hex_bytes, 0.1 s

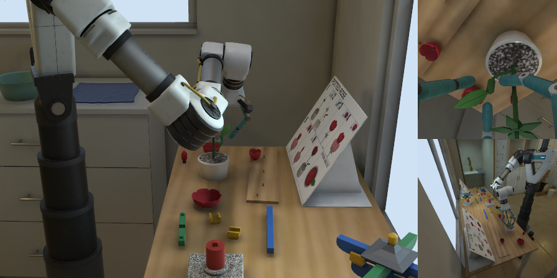R 39 573 1477, -13 92 38, -99 -8 -14, 39, tips 0 -26 199, 23 12 199, -23 13 199. Base. Camera 699, 0 37 93, 100 1 0

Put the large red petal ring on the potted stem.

8017AC76880C7FA7DEC5F800800800800800800800800800800800800
